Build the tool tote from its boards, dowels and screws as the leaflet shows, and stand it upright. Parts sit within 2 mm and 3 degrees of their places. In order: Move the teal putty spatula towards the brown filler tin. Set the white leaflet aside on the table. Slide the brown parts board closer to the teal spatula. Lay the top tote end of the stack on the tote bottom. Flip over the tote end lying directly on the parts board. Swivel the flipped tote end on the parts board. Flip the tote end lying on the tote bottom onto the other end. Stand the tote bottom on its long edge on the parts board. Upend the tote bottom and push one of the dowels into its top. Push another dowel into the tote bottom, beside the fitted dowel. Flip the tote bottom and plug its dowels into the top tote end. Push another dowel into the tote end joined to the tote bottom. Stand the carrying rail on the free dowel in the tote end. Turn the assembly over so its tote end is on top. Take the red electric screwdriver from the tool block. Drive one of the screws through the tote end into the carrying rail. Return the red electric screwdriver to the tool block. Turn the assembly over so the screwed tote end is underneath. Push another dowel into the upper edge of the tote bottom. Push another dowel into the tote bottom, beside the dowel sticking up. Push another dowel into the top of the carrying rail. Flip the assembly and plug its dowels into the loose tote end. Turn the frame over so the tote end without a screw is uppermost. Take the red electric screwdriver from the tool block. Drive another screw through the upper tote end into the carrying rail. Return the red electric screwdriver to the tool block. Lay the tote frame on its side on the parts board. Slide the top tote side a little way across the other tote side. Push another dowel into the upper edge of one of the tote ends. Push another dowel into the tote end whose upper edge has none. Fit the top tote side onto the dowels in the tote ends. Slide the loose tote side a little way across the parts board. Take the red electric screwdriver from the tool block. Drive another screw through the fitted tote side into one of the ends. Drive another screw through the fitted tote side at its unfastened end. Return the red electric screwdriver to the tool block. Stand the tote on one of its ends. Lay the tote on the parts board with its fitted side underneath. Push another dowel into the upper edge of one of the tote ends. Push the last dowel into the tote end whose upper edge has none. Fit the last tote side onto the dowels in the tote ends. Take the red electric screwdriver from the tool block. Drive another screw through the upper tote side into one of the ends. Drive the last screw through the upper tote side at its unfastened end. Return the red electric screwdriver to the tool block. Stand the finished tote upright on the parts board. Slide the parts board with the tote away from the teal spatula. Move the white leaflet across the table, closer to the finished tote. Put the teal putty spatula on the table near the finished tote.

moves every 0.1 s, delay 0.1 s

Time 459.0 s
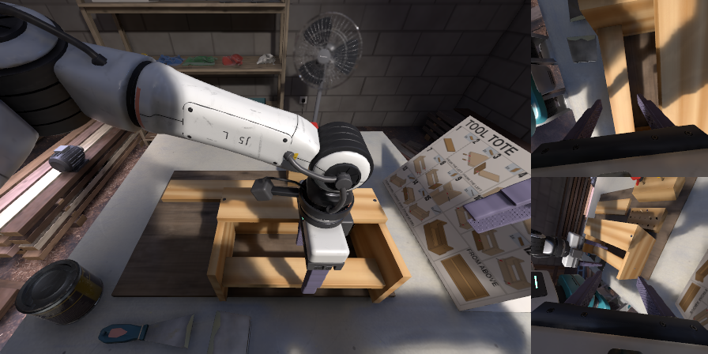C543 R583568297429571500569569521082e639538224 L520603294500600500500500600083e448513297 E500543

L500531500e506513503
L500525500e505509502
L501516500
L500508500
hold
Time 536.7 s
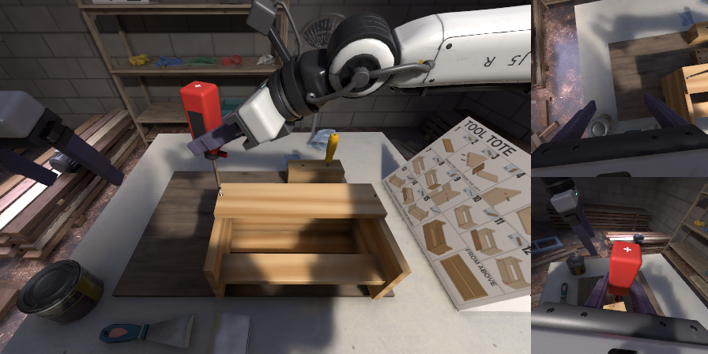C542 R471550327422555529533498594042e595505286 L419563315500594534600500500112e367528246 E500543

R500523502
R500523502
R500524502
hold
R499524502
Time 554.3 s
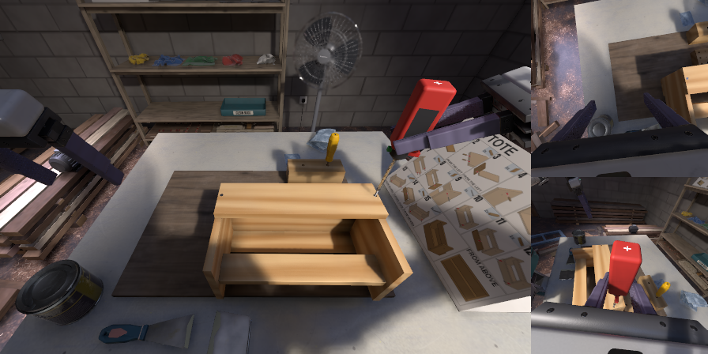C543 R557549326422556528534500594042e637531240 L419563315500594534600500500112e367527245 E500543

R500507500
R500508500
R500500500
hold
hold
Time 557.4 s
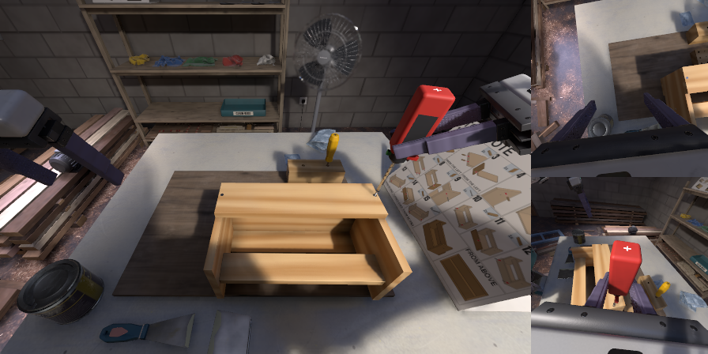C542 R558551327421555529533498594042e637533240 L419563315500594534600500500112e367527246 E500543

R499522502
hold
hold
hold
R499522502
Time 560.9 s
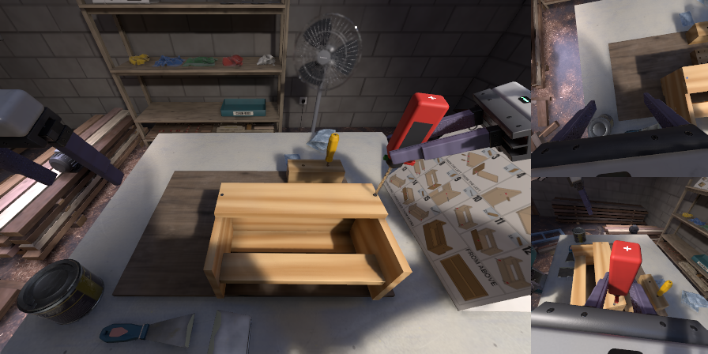C542 R558554327421555528532498595042e637533240 L419563315500594534600500500112e367527246 E500543

R499521502
hold
hold
R499521502
hold
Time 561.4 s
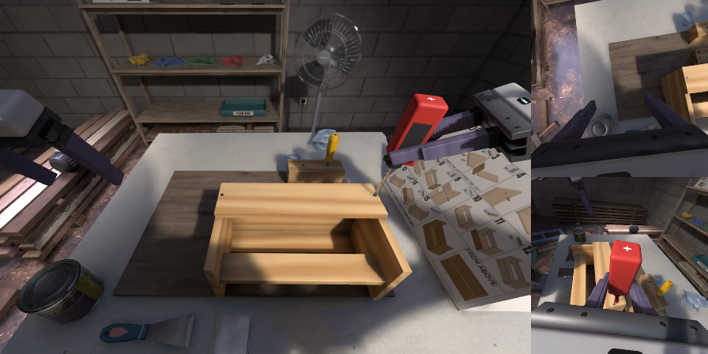C542 R558554327421555528532498595042e637533240 L419563315500594534600500500112e367527246 E500543

R499521502
hold
R499521502
hold
R499521502
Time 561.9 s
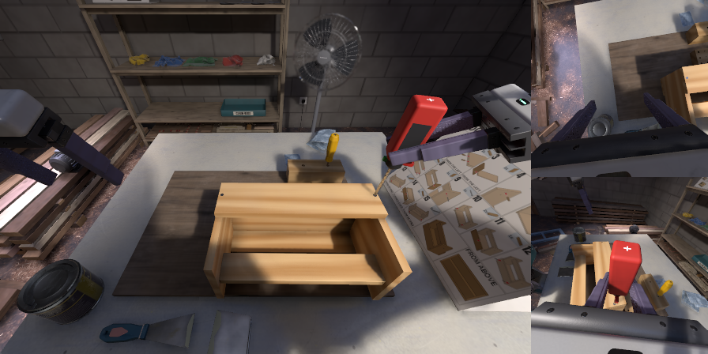C542 R558555327421555528532498595042e637533240 L419563315500594534600500500112e367527246 E500543

hold
R499521502
R499521502
hold
R499521502
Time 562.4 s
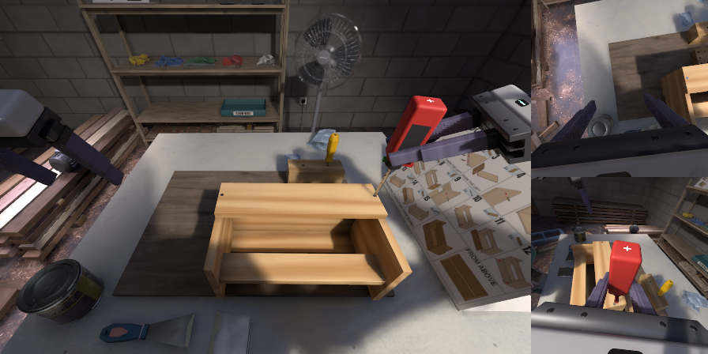C542 R558555327421555528532498595042e637533240 L419563315500594534600500500112e367527246 E500543

hold
R499522502
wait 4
R500519502
R500516502
R500510502
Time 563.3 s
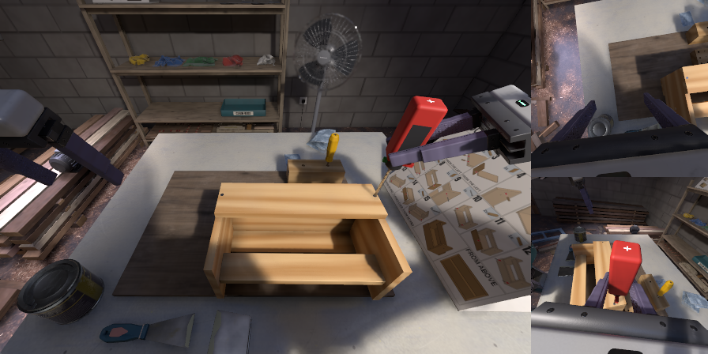C542 R558555326421555527532498595042e637533240 L419563315500594534600500500112e367527246 E500543

R500504501
R500497500
R500491499
R501484499
R500478501500501500500
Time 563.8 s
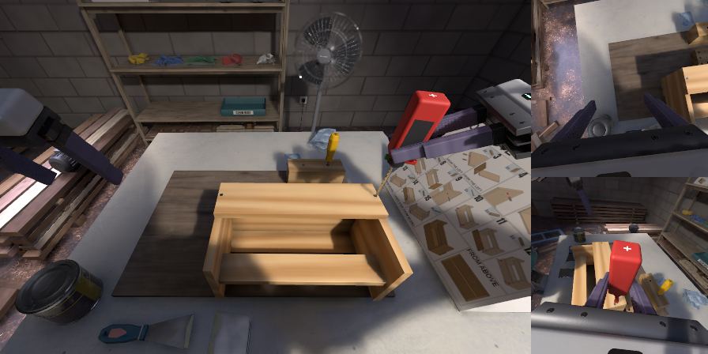C543 R558552326422556528534500594042e637533239 L419563315500594534600500500112e367527245 E500543

R497476506500503500500
R494474514501507500500
R490471524501513500500
R486468534500518501500
R483467542500522501500e489476523
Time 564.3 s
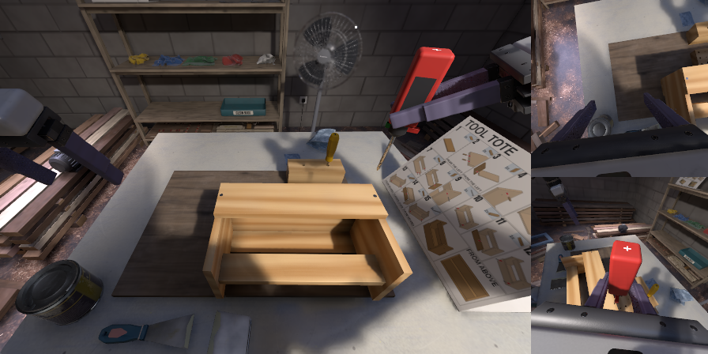C543 R555538334428557539547500588042e635529244 L419563315500594534600500500112e367527246 E500543

R482469546501525500500
R483477546501525500500
R484489544501524501500
R485504541501522501500
R486518538501521500500
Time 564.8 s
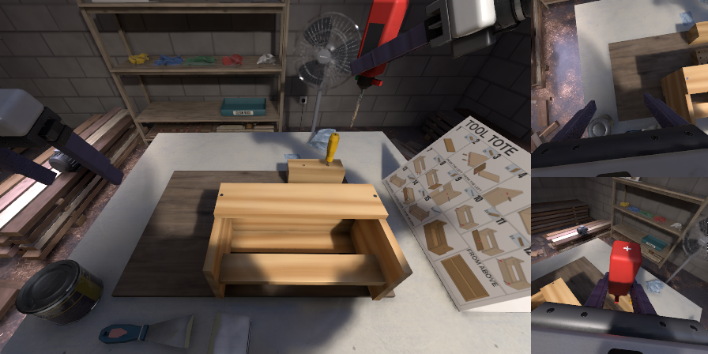C543 R545527358451557567581501559042e626514259 L419563315500594534600500500112e367527245 E500543

R487533535501520500500
R488543533501519500500
R489549532501518500500e472498531
R489551531500518500500
R489551530500517500500
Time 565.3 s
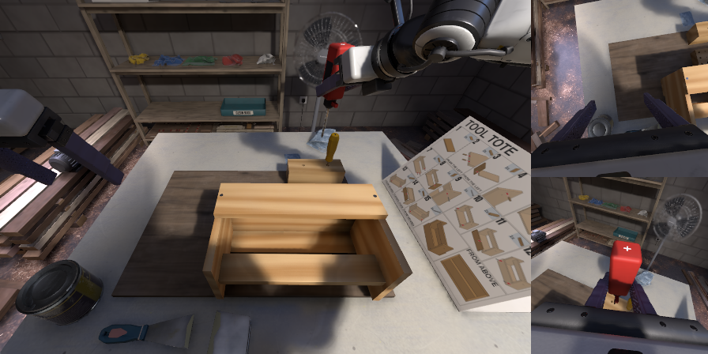C543 R538548377479556580597500526042e613509275 L419563315500594534600500500112e367527245 E500543

R491549528500516500500
R493544522501513499500e468517527
R495538515501509499500e475515519
R498530508500505500500
R501523503500502500500
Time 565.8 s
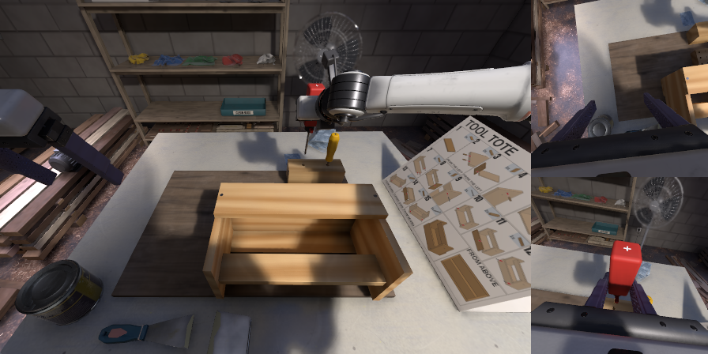C543 R533571390498556583600500502042e595517291 L419563315500594534600500500112e367527245 E500543

R501515500
R500509499
hold
hold
hold
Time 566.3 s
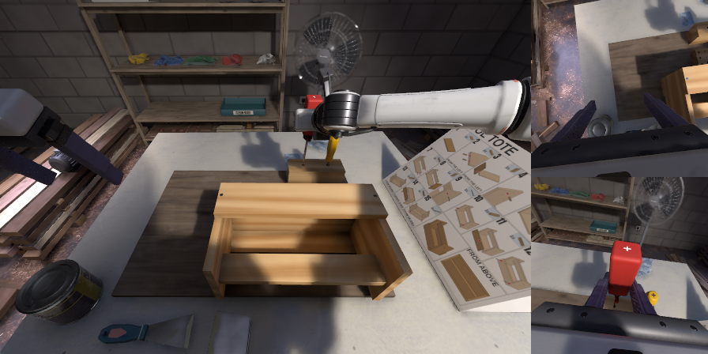C543 R533578390499556583600500501042e594521292 L419563315500594534600500500112e367527245 E500543

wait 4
R501502500
R501504500
R500507499
R500509499
R500509499
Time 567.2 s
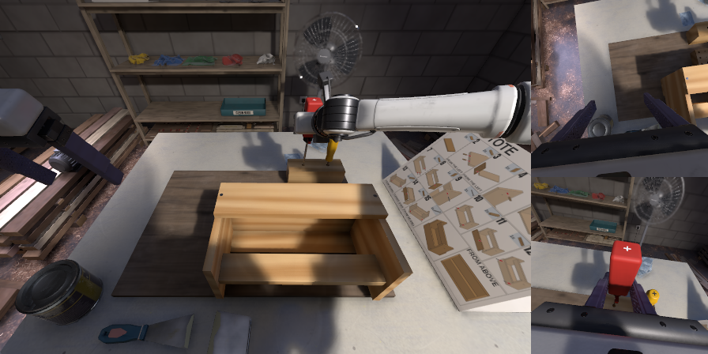C543 R533580390499556583600500501042e594522293 L419563315500594534600500500112e367527245 E500543

R500507500
R500506500
R500504500
hold
hold
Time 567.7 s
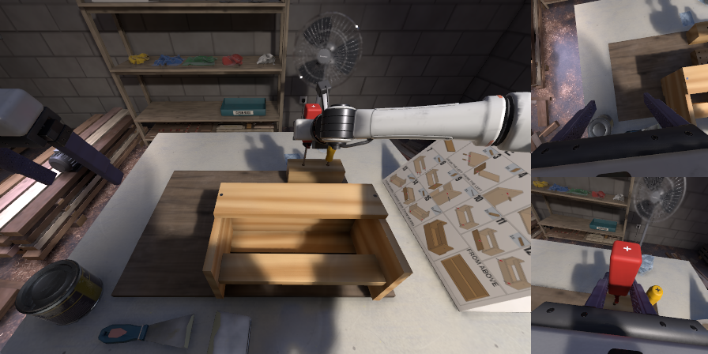C543 R533584390499556583600500501042e593525293 L419563315500594534600500500112e367527245 E500543

R500499499501501499500
hold
hold
R500499500
hold
R500502500
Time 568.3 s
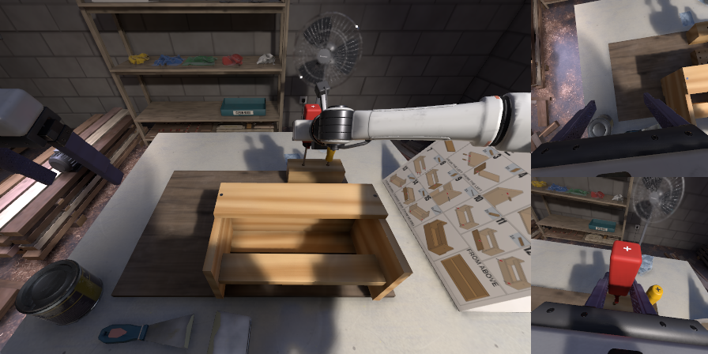C543 R533584390500556583600499500042e593525293 L419563315500594534600500500112e367527245 E500543

R500506500e500500500
R500512500e499503501
R500517500e498507502
R500520500
R500519500
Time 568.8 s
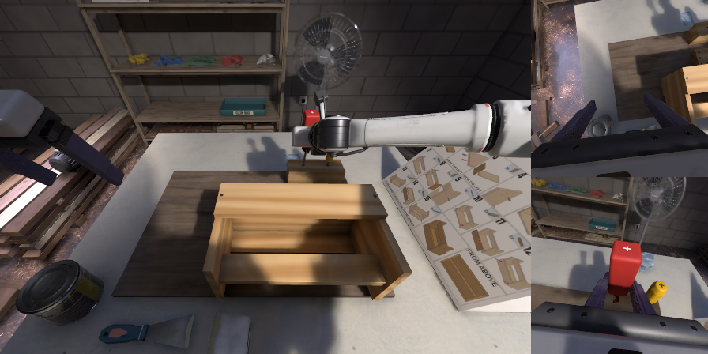C543 R533590390500556583600500500042e592527294 L419563315500594534600500500112e367527245 E500543

R500516500
R500512500
R500507500
R500504500500500500522
R500502500
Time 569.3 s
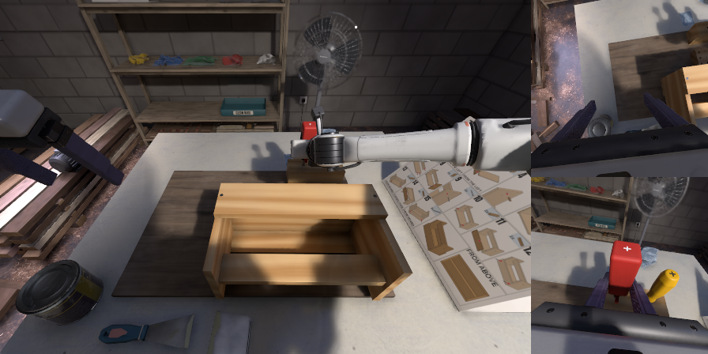C543 R533598390500556583600499500042e591532295 L419563315500594534600500500112e367527245 E500543

hold
hold
hold
hold
hold
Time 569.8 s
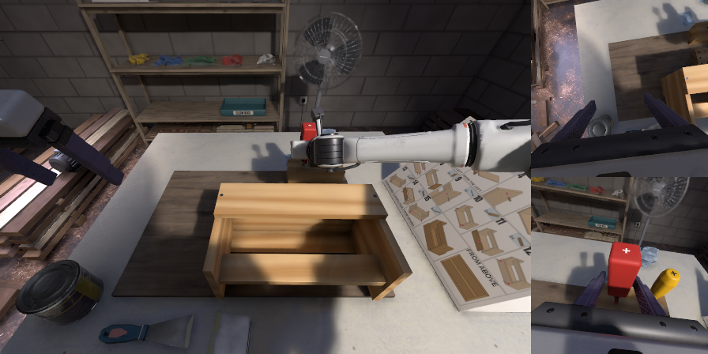C543 R533598390500556583600500500064e591532295 L419563315500594534600500500112e367527245 E500543

hold
hold
hold
R501500500
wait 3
R500498496 L506505497497498498460
R500495492 L513511493493496495460
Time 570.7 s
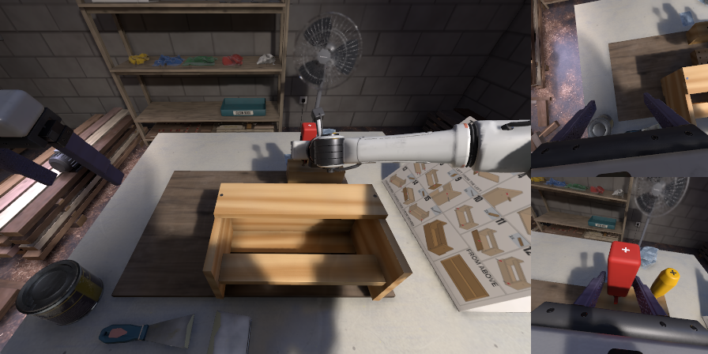C543 R534598390500556583600499500064e591532295 L419563315501594534600499501112e367527245 E500543

R500490487 L523519488487494492460
R500487482 L532526484482492489500
R500486479e510489494 L537529482480490488460
R500485478e510486493 L538530481480489487460
R501481478499499500500 L538529481479489487460
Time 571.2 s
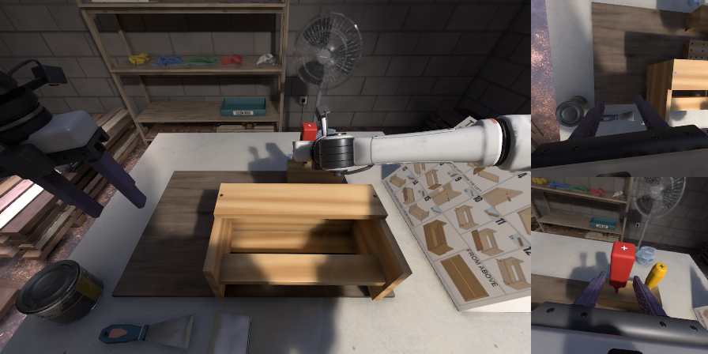C543 R533592380500556583600500500064e596529293 L435576307515599506597484519072e370528254 E500543

R501477478498498500500 L539528481479490487460
R503469479497497501500 L539528482480490486460
R505461479496495501460e520475480 L538527483480489486473e505512511
R507454479494493501460e523471474 L536525484480490487500
R509451479493491501460e525474470 L533522485483491489500
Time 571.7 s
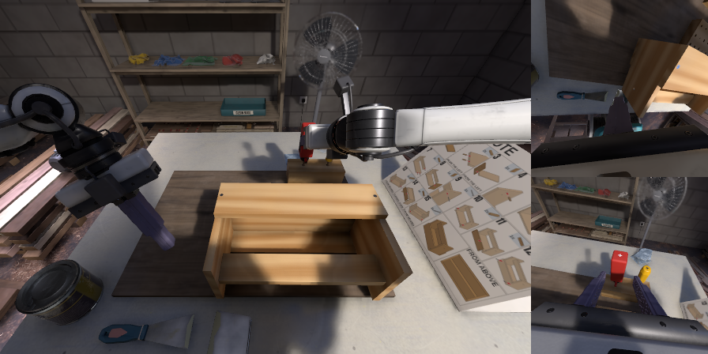C543 R536575368494560580600501507064e605519285 L457591297541587474585474546000e374534262 E500543

R511456476491489502500 L525516489488493492500
R512464471489486502460 L515509494492496495500
R515473466488484503462 L506504498496498497500
R517482461487482503500 L502501499
R520491456485480503500
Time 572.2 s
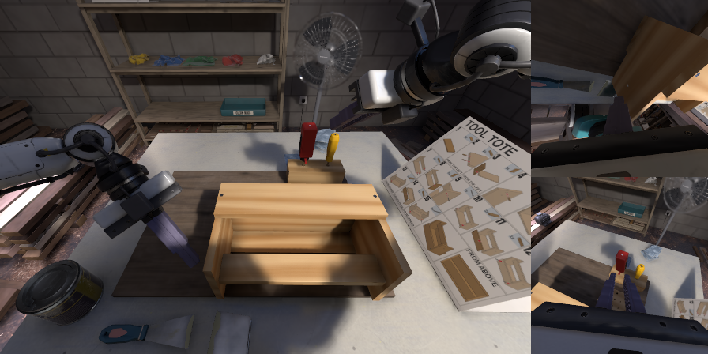C543 R543555352473573563595508530009e620511267 L466598293554576463577474558000e376540266 E500543

R522497452483478504500 L500500500
R523500449482477504500
R523501447482476504500
R523503447482477504500e509511485
R524506450483478504500e506508489
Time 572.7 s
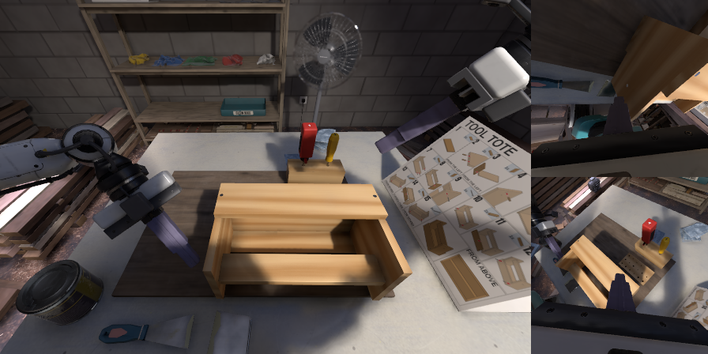C543 R555554324450583522574529561000e631520253 L466598293554576464577474558000e376540266 E500543

R522513455485480503500e505509492
R520522460486482503500
R518531467488485502500
R515540472490488502500
R512549477492490501500
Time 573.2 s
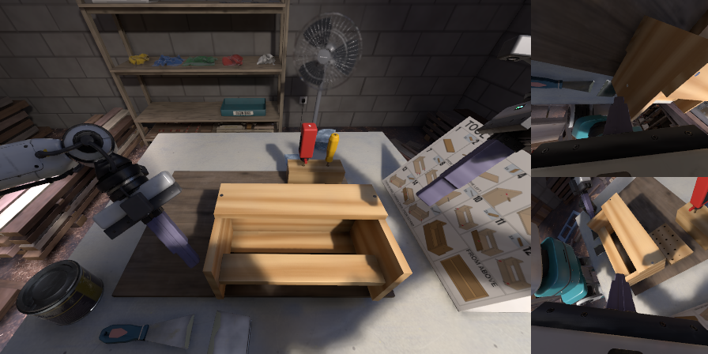C543 R566566302444581484549549572000e634527247 L466598293554576464577474558000e376540266 E500543

R510554481493492501500
R509554484494493501500
R508550486496494501500
R506538490497495500500
R504523494e499501502
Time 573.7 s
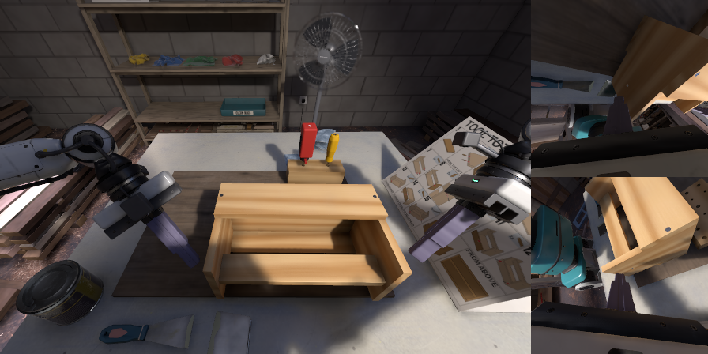C543 R571594293445577466537558572000e636534246 L466598293553576464577474558000e376540266 E500543

R502511497
R501503499500500500500
hold
hold
hold
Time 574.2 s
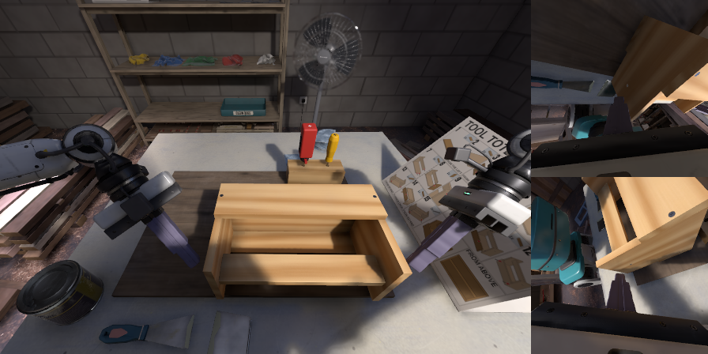C543 R572598292446576465536559572000e635535246 L466598293554576464577474558000e376540266 E500543

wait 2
R498505501 L501505500
R496511502 L503512500
R493519501 L506519501
R492523500 L509523501
R492520500 L508520500
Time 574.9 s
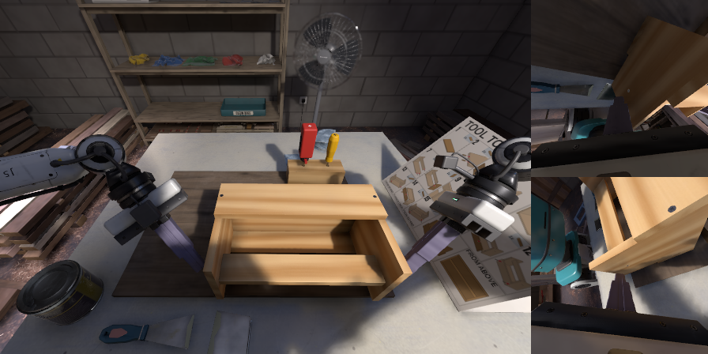C543 R569604292446576465536559572000e635535248 L468604293553576463577474558000e377542267 E500543

R492513501 L508513500501499500500
R492506500 L507507500
R492502500 L508502500
R492501500 L509501500
R490500501500500500500 L512500501
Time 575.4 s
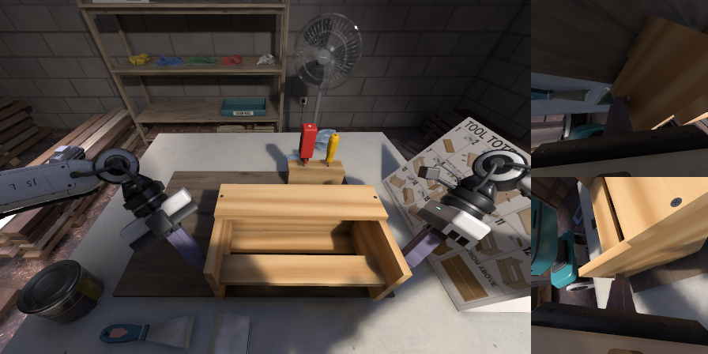C543 R566609292446577464536559572000e634537251 L471609293553577464577474558000e379544270 E500543

R489500501 L513500501
R488500501 L513500502
hold
hold
hold
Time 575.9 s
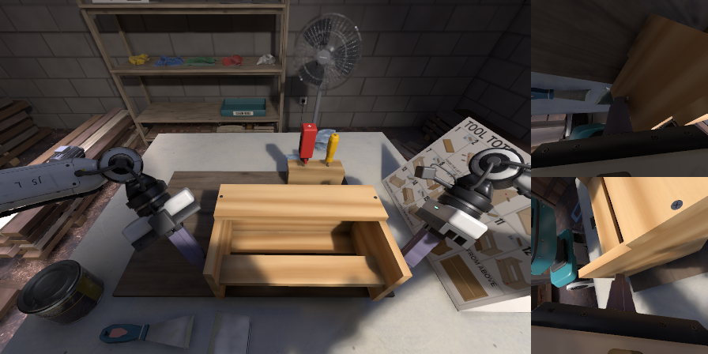C543 R566609292449578464537558572000e634536252 L471610293551577463578476557000e380544271 E500543

hold
hold
R488498502 L513498502
R488496503 L512496503
R486492503 L511492503
R485488502 L509488502
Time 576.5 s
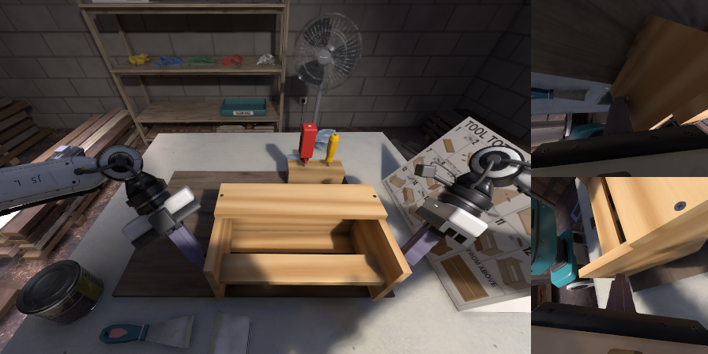C543 R566609292449578464538558572000e633536252 L471609293551578463578476558000e380544271 E500543

R480482499 L505482499
R476479494 L501479493
R473478488e501494496 L498478489
R470479485e501493496 L495479484
R467480482 L492480482
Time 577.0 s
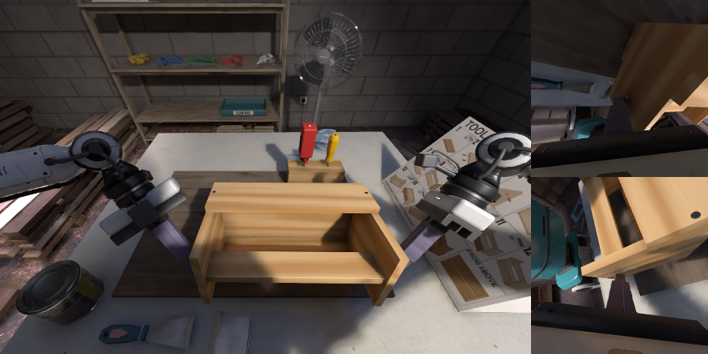C543 R561600290450579464538557572000e634534251 L466601291551578464578476558000e376541267 E500543

R466480480 L490480480
R465481479 L490481479
R465483479 L491483479
R465484482 L491485481
R466485484 L493486484
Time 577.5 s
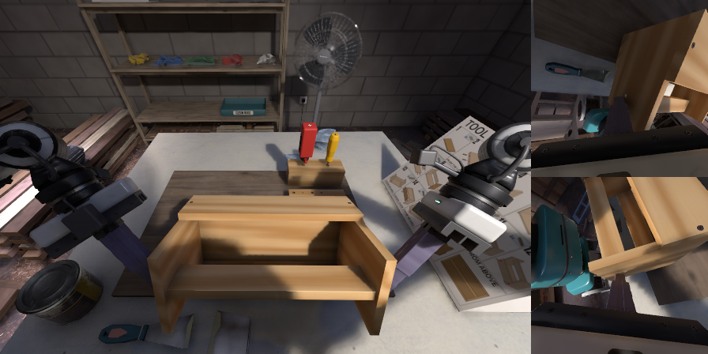C543 R549592280450579464538557573000e634532249 L454592281551579464578476558000e369538252 E500543

R469486489 L495487489
R472487495 L498488494
R476488502 L502489502
R479489508 L506491508
R483491515 L510492515e504496512
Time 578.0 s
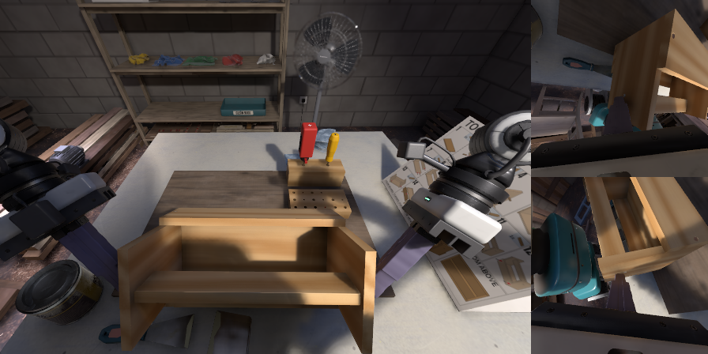C543 R541586278450579464538557573000e633529253 L446586279551578464578476558000e366537244 E500543

R485492520 L512494519
R486494523 L513495521
R486496523 L513497521
R486498523 L513499522
R486500524 L512501522
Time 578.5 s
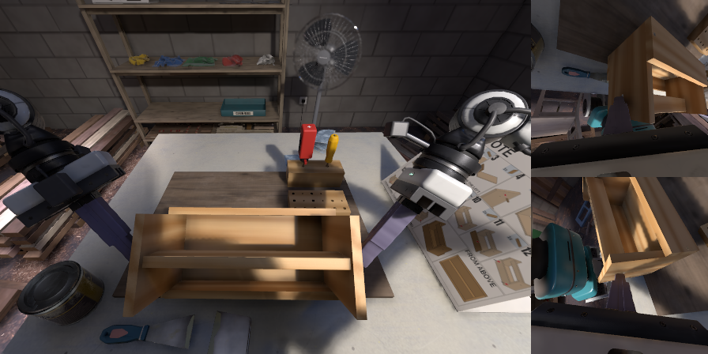C543 R540585289450578463537558572000e628528261 L446585291551578464578476558000e368537252 E500543

R486502524e495502510 L512503522e509499518
R486504523e490501515 L511505521
R486506522e489501516 L511507521
R486507521e489500515 L511508520
R486509519 L511509518
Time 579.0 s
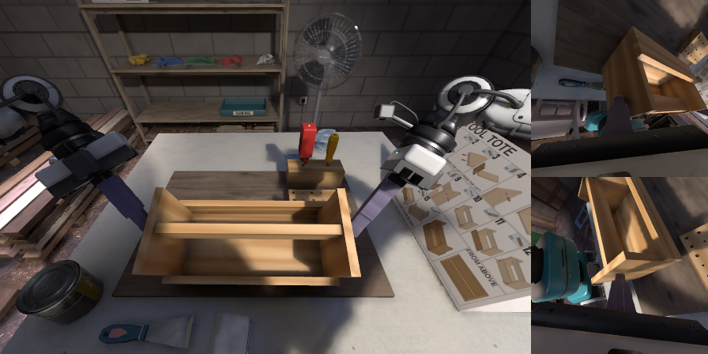C543 R540584303448578464537559572000e623526269 L446584304552577464577475558000e373535262 E500543

R486509517 L511510516
R486509514 L510510513
R486509511 L510510509
R487507508 L511508507
R489499508 L513500507
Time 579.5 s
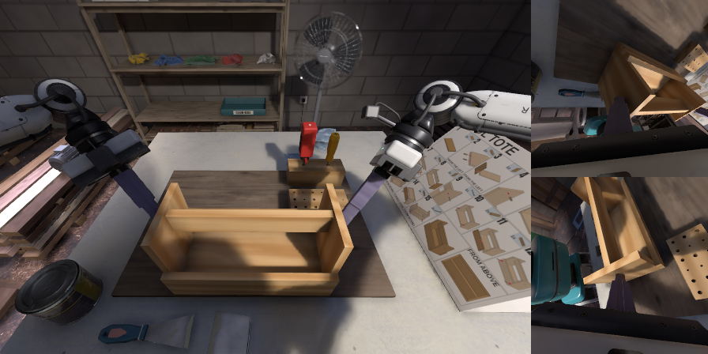C543 R540589311449578463538559572000e619527275 L446589312551577463578476558000e378537269 E500543

R489498506 L513499506
R488499504 L512500505
hold
R488499502
hold
hold
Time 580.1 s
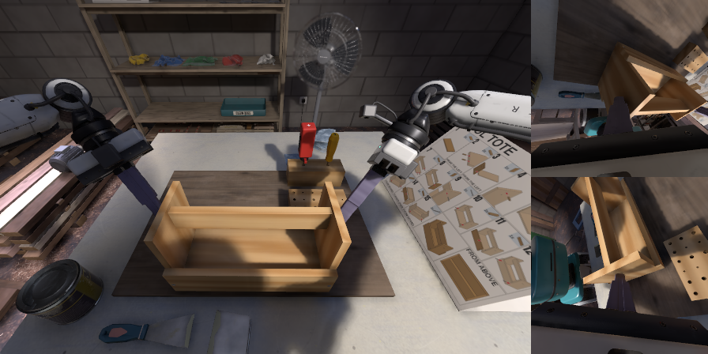C543 R540589313449578463537558572000e617528277 L446589314551578463578476558000e379537271 E500543

hold
hold
R491499502 L510500502
R493499502 L508500502
R498499502501501503500 L503500502
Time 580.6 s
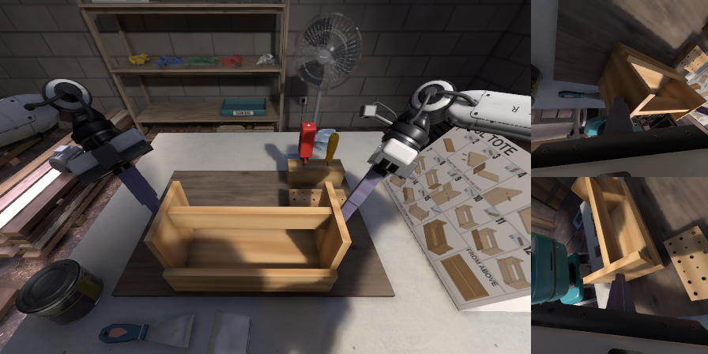C543 R540589313449578463537558572000e617528277 L446589314551577463578476558000e379537271 E500543

R504499501 L497500502
R511499501 L491500502
R516500501 L487500501
R520503504503499499500 L483501503501498500500
R522506509506498497500 L480504507502496501500e494498492
